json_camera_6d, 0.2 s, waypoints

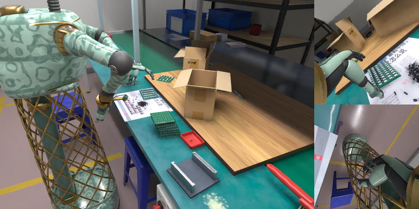R -256 40 996, -25 0 97, -34 94 -9, 27, tips 13 20 105, 18 59 105, 3 59 105. L -75 -128 1187, 20 90 39, -93 30 -21, 81, tips 13 17 100, 18 -96 100, 3 -96 102. Camera 569, 0 -86 -50
{"right": {"position": [-0.256, 0.040, 0.996], "rotation": [0.905, 0.353, 0.237, -0.341, 0.935, -0.091], "gripper": 0.027, "thumb": [0.013, 0.020, 0.105], "index": [0.018, 0.059, 0.105], "middle": [0.003, 0.059, 0.105]}, "left": {"position": [-0.075, -0.128, 1.187], "rotation": [0.311, 0.322, -0.894, -0.928, 0.304, -0.214], "gripper": 0.081, "thumb": [0.013, 0.017, 0.100], "index": [0.018, -0.096, 0.100], "middle": [0.003, -0.096, 0.102]}}

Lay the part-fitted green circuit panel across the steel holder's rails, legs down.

{"right": {"position": [-0.256, 0.040, 0.996], "rotation": [0.905, 0.354, 0.237, -0.342, 0.935, -0.092], "gripper": 0.027, "thumb": [0.013, 0.019, 0.104], "index": [0.018, 0.059, 0.105], "middle": [0.004, 0.059, 0.105]}, "left": {"position": [-0.066, -0.112, 1.199], "rotation": [0.325, 0.318, -0.891, -0.937, 0.240, -0.256], "gripper": 0.081, "thumb": [0.013, 0.017, 0.099], "index": [0.018, -0.096, 0.100], "middle": [0.003, -0.096, 0.102]}}
